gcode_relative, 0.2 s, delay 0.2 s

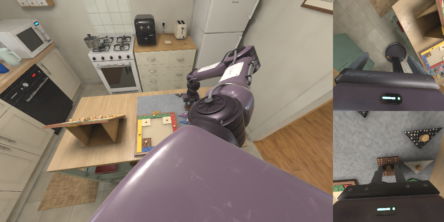R 260 -647 36, 0 0 -100, -77 -64 0, 32. L 510 222 452, 0 0 -100, 0 -100 0, 110. Base. Head -57 52. Camera 96 -66 717, 33 -51 -79, -84 -54 0

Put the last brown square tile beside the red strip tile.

T1 G91 G1 X0.0 Y0.0 Z0.0 A0.0 B0.0 C0.0 S7.7
T2 G91 G1 X-0.4 Y0.3 Z0.1
